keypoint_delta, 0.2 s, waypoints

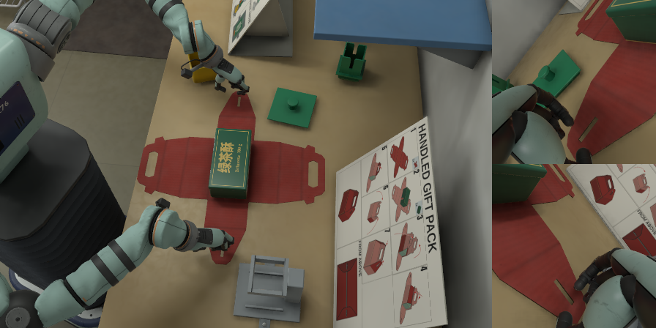R -96 1070 408, 0 100 0, 100 0 9, 18, tips 14 18 90, 14 59 91, 5 36 62. L -59 1062 857, 0 100 -1, -97 0 25, 19, tips 14 -17 90, 14 -60 91, 5 -37 62. Base. Camera 1090, -2 86 51, 100 2 0

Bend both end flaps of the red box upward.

R501506500494499499503499500t500499500i499503500m501500501 L499515498497500503506500502t499501501i499497501m500500501 B500499501
